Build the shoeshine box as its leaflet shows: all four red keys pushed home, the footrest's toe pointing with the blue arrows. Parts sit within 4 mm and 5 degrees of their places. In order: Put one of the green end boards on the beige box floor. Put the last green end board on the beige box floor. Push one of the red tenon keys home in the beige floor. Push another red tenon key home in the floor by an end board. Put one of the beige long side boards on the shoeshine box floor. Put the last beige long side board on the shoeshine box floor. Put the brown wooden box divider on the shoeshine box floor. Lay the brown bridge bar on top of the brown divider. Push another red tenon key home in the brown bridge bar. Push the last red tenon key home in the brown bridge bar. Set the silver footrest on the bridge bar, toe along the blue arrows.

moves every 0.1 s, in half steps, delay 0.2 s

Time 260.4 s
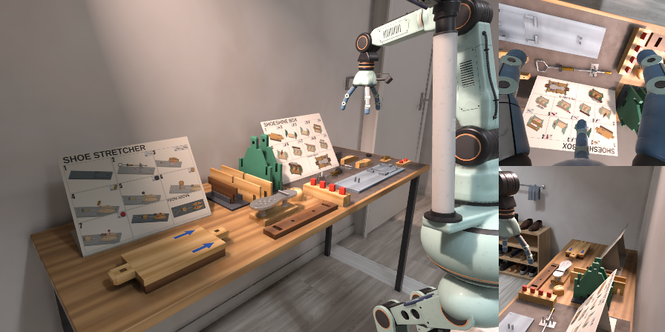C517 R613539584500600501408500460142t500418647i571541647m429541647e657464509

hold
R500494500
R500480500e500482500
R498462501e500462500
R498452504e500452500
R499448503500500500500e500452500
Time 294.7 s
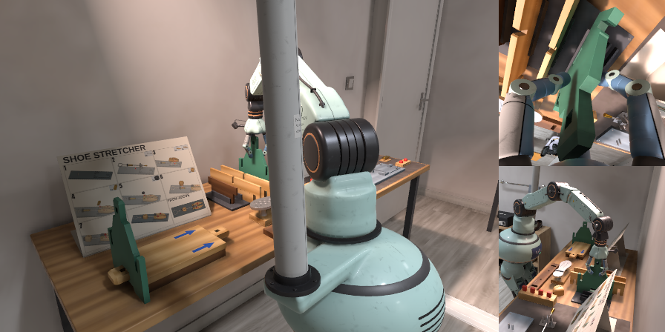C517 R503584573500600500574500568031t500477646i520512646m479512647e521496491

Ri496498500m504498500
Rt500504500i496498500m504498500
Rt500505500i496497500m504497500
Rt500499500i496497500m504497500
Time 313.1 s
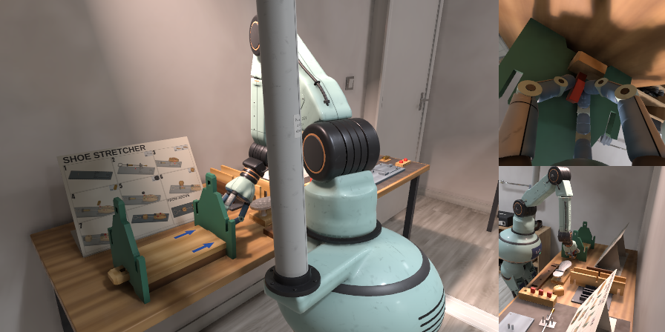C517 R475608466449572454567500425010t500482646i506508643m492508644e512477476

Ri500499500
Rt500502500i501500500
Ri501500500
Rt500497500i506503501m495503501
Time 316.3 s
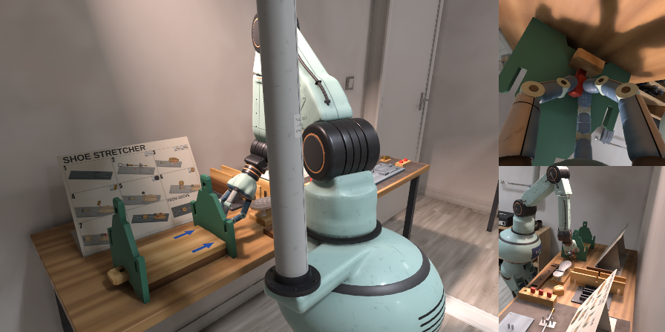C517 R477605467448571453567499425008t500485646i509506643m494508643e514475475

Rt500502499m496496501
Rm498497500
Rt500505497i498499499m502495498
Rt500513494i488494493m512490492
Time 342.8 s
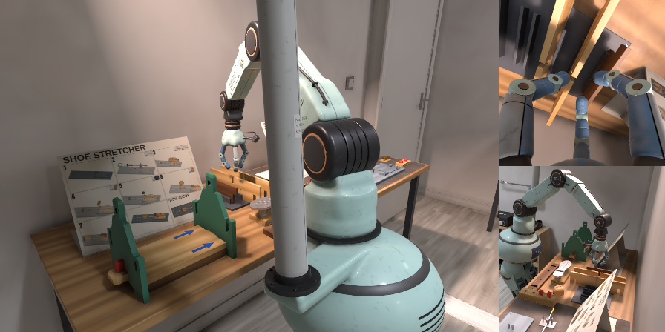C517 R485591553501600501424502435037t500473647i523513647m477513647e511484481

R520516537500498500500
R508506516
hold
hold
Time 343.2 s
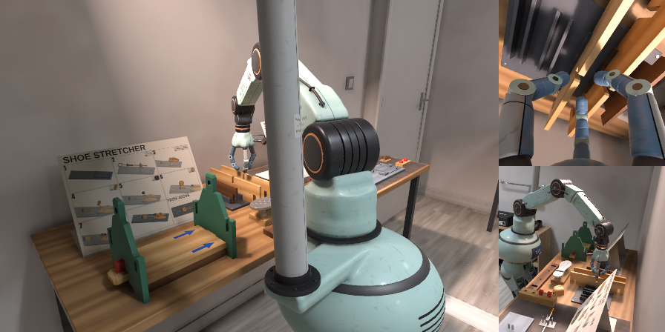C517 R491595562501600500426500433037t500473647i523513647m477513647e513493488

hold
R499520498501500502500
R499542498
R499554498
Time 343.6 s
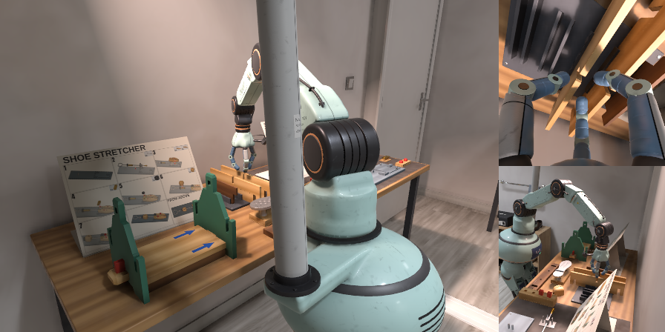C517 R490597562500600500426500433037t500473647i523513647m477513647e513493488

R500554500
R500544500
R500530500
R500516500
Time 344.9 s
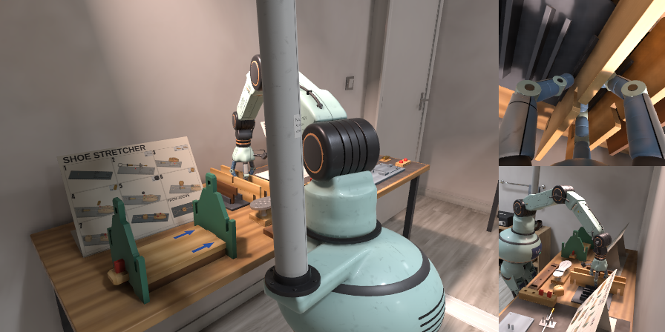C517 R490610562500600501426500433023t500481647i517510647m483510647e512500491

Rt500505500i495497500m505498500
Rt500501500i495497500m505497500
Ri500500499m505497500
Rt500499499i501500499m505496499
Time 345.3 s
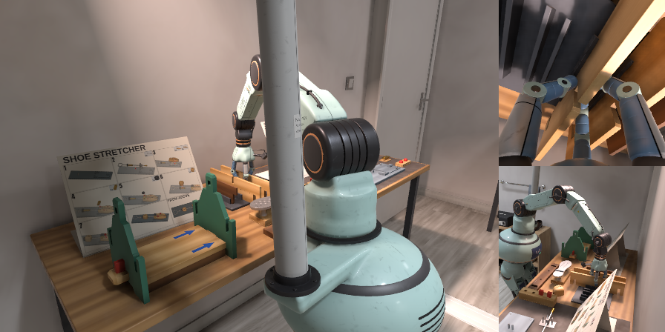C517 R490610562500600501426500433015t500485647i513508647m487508647e512500491

Rm506496499
Rm506496499
Rm505496499
Rt500505498i495497498m506495496
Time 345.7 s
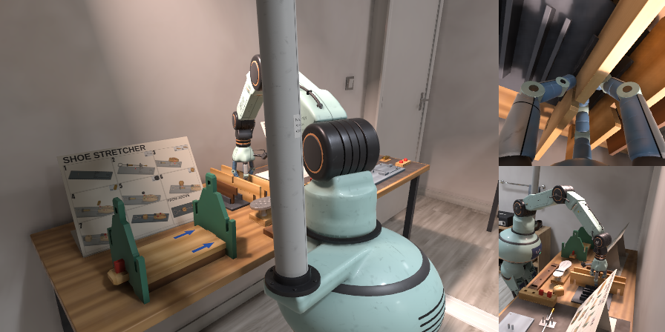C517 R490610562500600501426500433013t500482647i514508646m492506647e512500491

Rt500515493i483490490m516489487
Rt500523487i474485481m526483477
Rt500525485i475485480m526482476
R500496500
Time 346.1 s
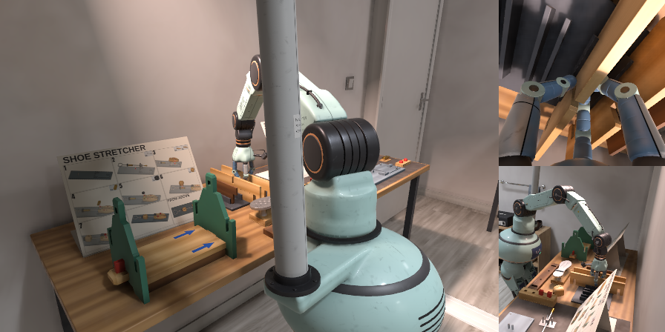C517 R490610562500600501426500433004t500484646i508505644m497505645e512500491

R500482500
R500468500
R500464500
R500468500
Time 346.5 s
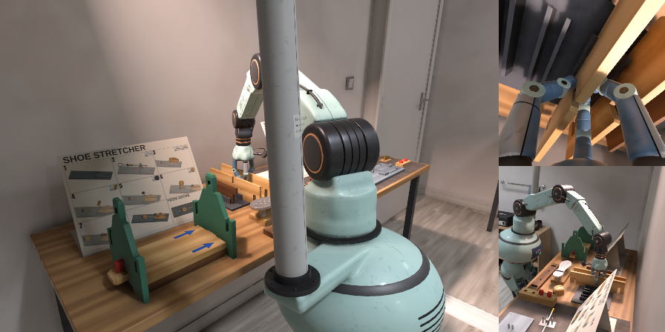C517 R490606562500600501426500433004t500485646i508505643m497505645e513498490

R500478500
hold
hold
hold
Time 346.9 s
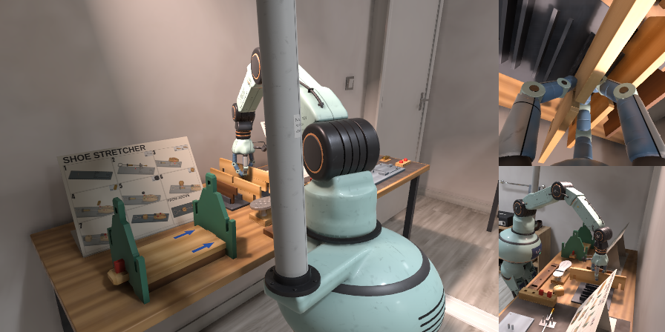C517 R490602562500600501426500433004t500485646i508505643m498505644e513495489

R504472488500496500500
R510442473500494500500
R514418454502490499500
R515414435500486500500
R511418417500480500500
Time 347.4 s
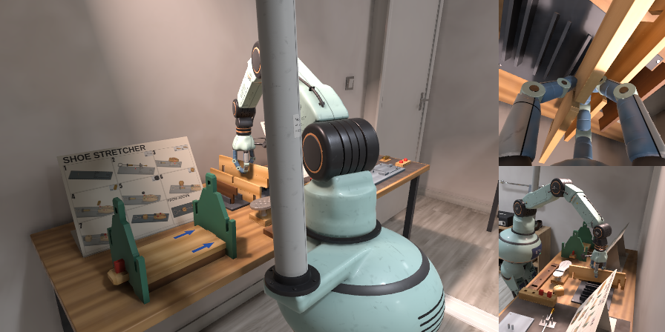C517 R492594558500600501428501431004t500485646i508505643m498505644e515485483

R502430403499474498500
R492444393499468498500
R484460391499462498500
R474472390499454498500
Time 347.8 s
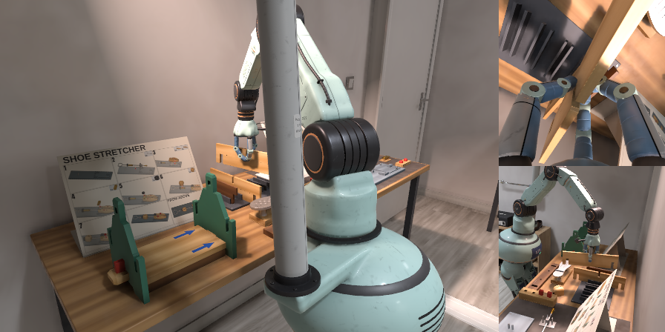C517 R493577539500600502441502419004t500485646i508505643m498505644e517465466

R463478387498448501500
R451484392498444501500
R442490395499440498500
R433496400499438498500
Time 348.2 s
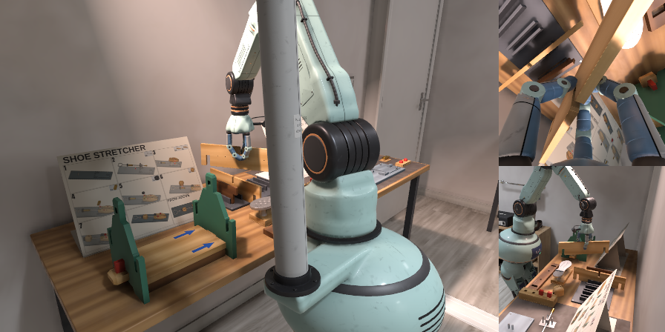C517 R486571515499600503472502404004t500485646i508505643m498505644e518455449

R427498406500440500500
R422500409500444500500
R420504413500450500500
R416508415500454500500
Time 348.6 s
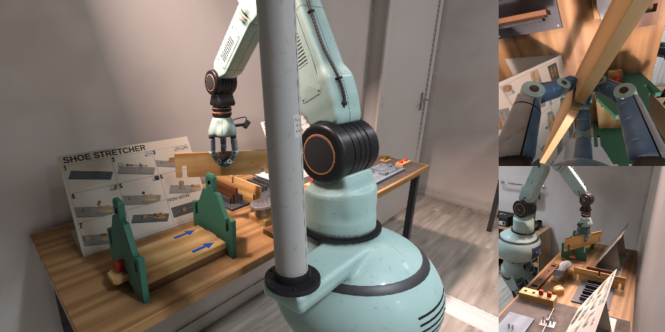C517 R471570494499600503517504402004t500485646i508505643m498505644e515451439

R413512417500460500500
R414516419500468500500
R414522419498474501500
R418530421498478501500
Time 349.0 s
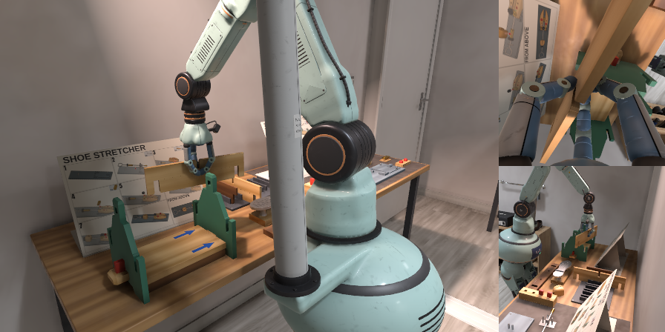C517 R453572476499600504548504412004t500485646i508505643m498505644e507453435

R424536424498482501500
R441534437498488501500
R459528455500494500500
R479516477
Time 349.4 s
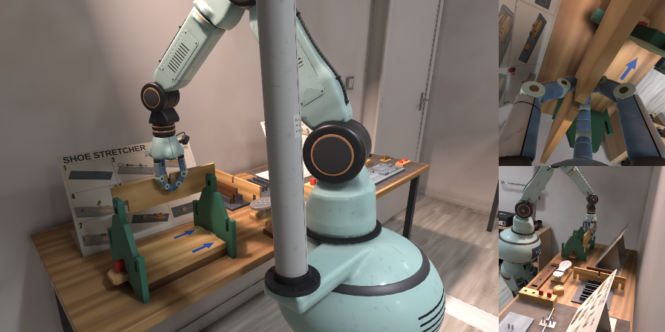C517 R436579459499600504561503421004t500485646i508505643m498505644e496458433

R493504492
hold
hold
R502510499498500501500
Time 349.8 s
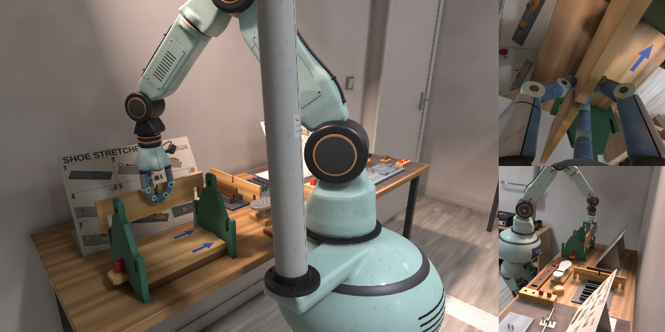C517 R432581455499600504562503422004t500485646i508505643m498505644e494459432

R502518499496500500500
R502524499
R500528500
R500534500
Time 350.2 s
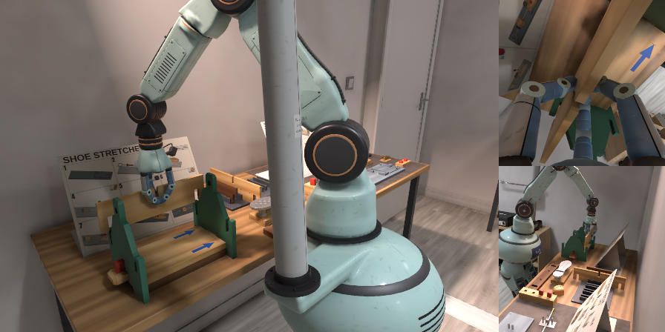C517 R432584454499600502562502421004t500485646i508505643m498505644e492460433

R500538500
R500534500
R502530499
R502532499501500502500
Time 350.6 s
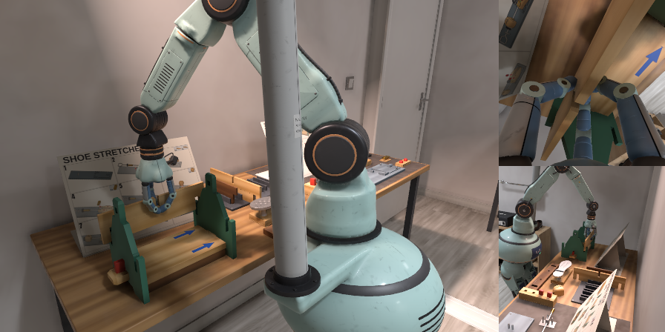C517 R432592454499600502562502422004t500485646i508505643m498505644e488464435

R500540500504502502500
R500542500
R503542501500500500500
R503530501
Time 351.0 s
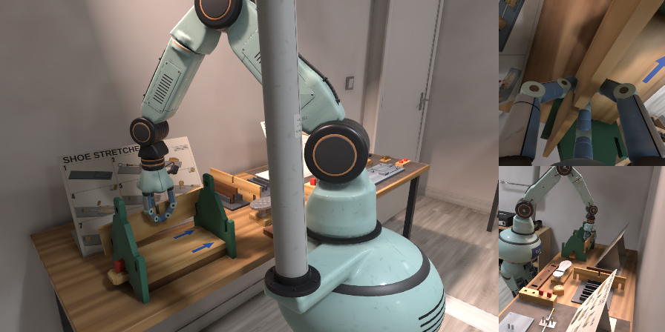C517 R432599454498600503561504421004t500485645i508505643m498505644e484467436

hold
hold
R502504499
R501498497499502498500
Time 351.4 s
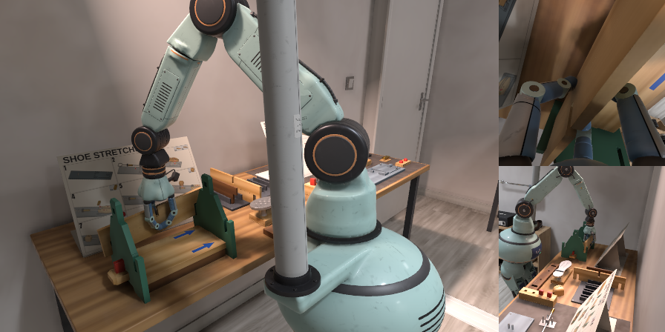C517 R432602454497600503561504421004t500485645i508505643m498505644e483469436

R502498496
R504500495499504498500
hold
R502498499498502501500
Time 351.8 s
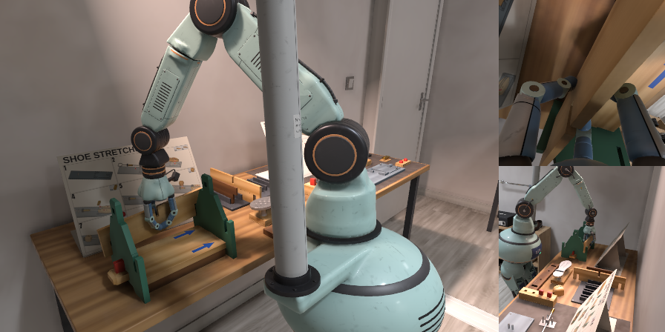C517 R433602453498600503560503420004t500485645i508505643m498505644e483468436

R503502501
R503506501498500504500
R501508502496500505500
R501508502496500505500
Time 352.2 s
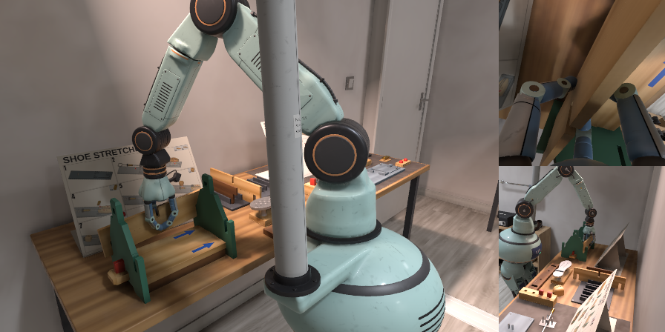C517 R433603453497600501559503420004t500485645i508505643m498505644e483468437

hold
R501500502
hold
hold
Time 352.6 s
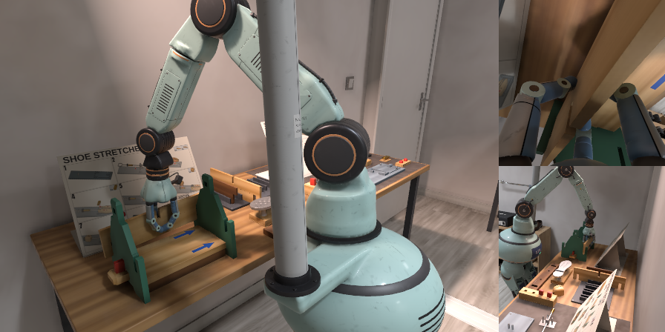C517 R433604454495600499559503420004t500485645i508505643m498505644e483469438

R503508501496500505500
R502516503495500510500
R503522505
R501522502
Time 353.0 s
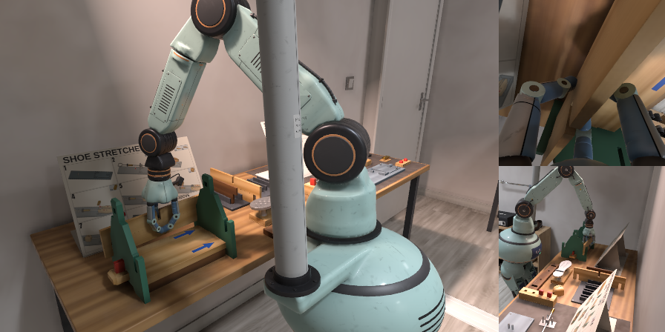C517 R433606454491600497559503419004t500485645i508505643m498505644e483469439

R500516500
hold
hold
Rt500518491i481489487m519486484
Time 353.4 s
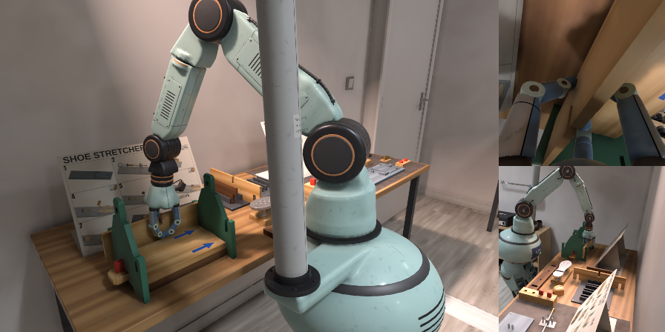C517 R433609454491600497559503419004t500485645i508505643m498505644e482471440

Rt500506497i493496496m507495495
Rt500499500i501500500m499500500
Rt500497500i502502500m497501500
Rt500496500i504502500m496502500
Rt500488500i510506501m483507501
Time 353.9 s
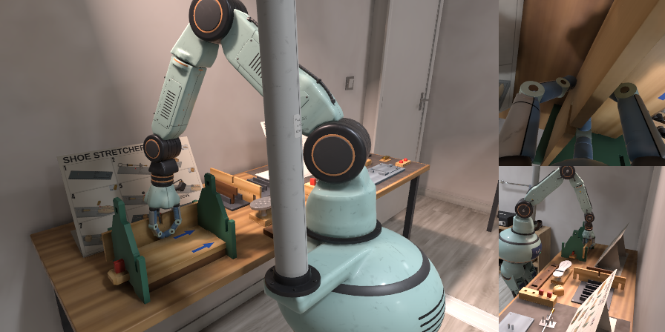C517 R433609454490600497559503419008t500483646i510506644m497507645e482471440

Rt500488500i510506502m481507501
Rt500494500i509505502m482506501
Rm492502501
Ri503502501
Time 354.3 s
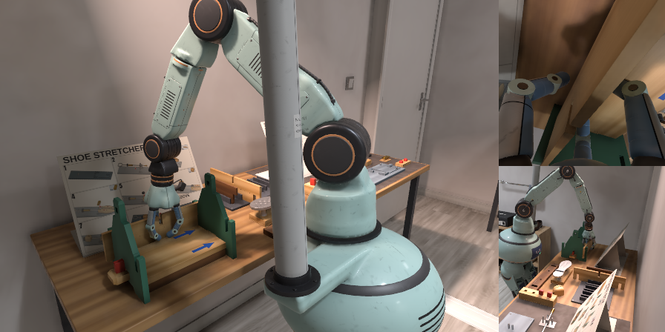C517 R433609454490600497559503419034t500471646i520511646m480513646e482471440

R500496500
R500470500
R502440499
R502426499
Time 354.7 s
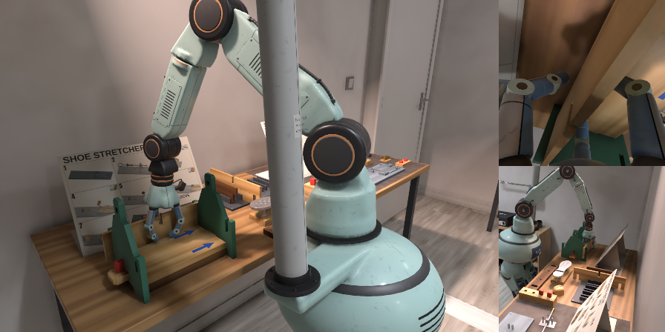C517 R433606454490599497559503419037t500473646i522513646m477513647e483469440

R502424503499502498500
R508440525497510499500
R518458554496520498500
R530468582498530497500
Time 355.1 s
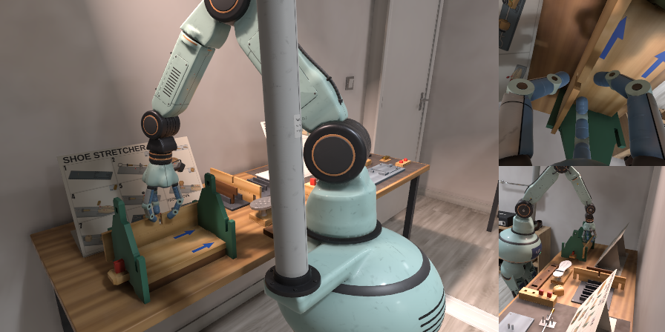C517 R434591457490599497556503417037t500473646i522513647m477513647e492461437

R538474603500534496500
R544480613500540496500
R546488612497544495500
R548494611499550494500
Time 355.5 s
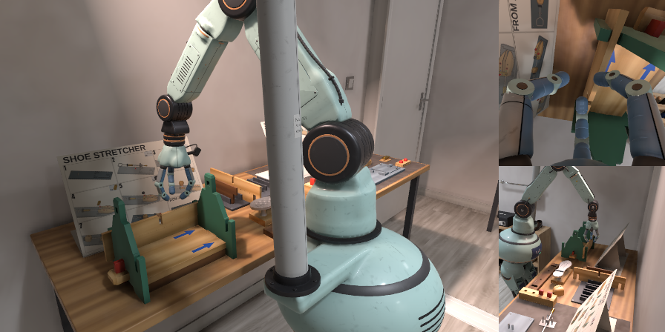C517 R443585478492600498533500406037t500473646i522513647m477513647e498460443

R551498612499556494500
R554502610500558496500
R556508609501558495500
R554512610501558495500
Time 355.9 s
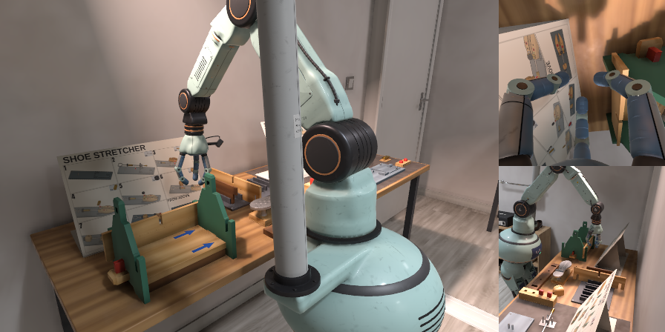C517 R454584502495600498493497400037t500473646i522513647m477513647e502464454

R556514609501558495500
R556518609501556495500
R552522606502550496500
R550526607502544496500
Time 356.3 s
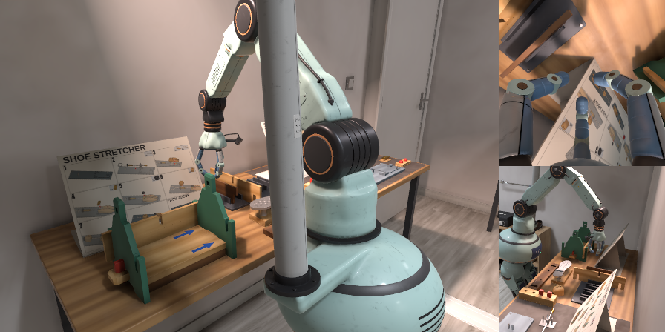C517 R467587526498600499451498413037t500473646i522513647m477513647e505472467

R548528604502536496500
R540530586503526498500
R527526561502518499500
R512516532
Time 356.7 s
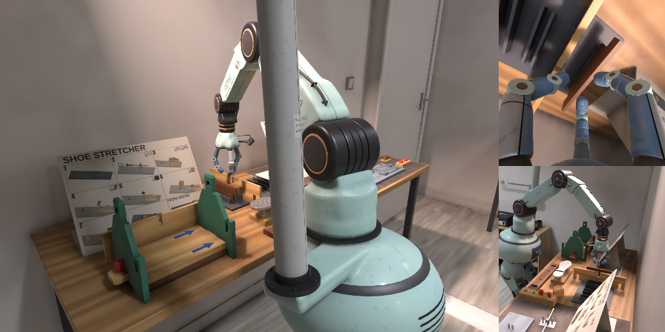C517 R478593548500600500429500430037t500473646i522513647m477513647e508484479

R502506508503502501500
hold
hold
R498520501
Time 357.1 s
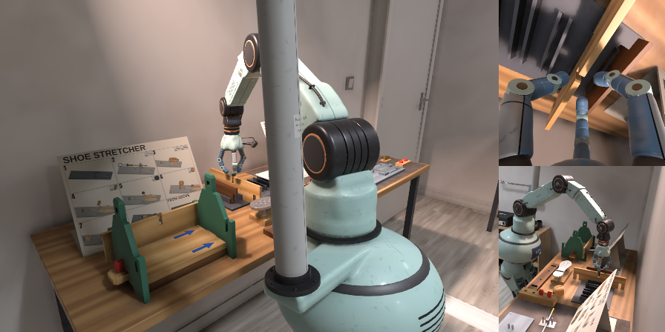C517 R480595552500600501426500433037t500473646i522513647m477513647e508487482

R498540504
R499552503499498498500
R500554500
R500544500
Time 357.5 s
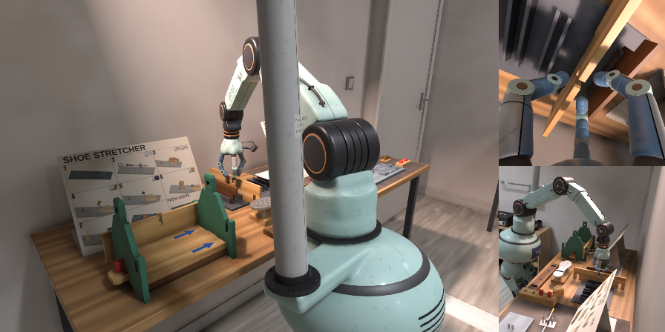C517 R480603552500600501426501433037t500473646i522513647m477513647e507491484

R500530500
R500516500
hold
hold
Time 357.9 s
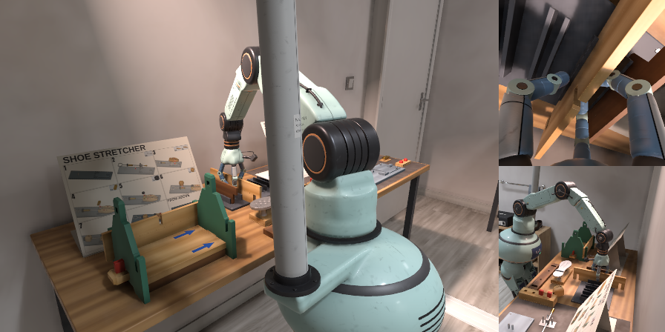C517 R479610552500600501426501432037t500473646i522513647m477513647e506496486

R500500500t500504500i496497500m504498500
hold
Ri496497500m504497500
Rt500504501i496497500m504497500
Ri496498500m504497500
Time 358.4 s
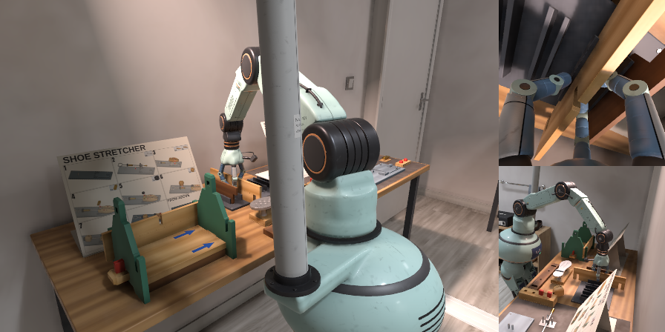C517 R479610552500600501426501432029t500477646i519511647m480511647e506496486

Rt500504500i495498500m504498500
Rt500505500i495498500m505498500
Rt500506500i495497500m505498500
Rt500505500i495497500m505497500
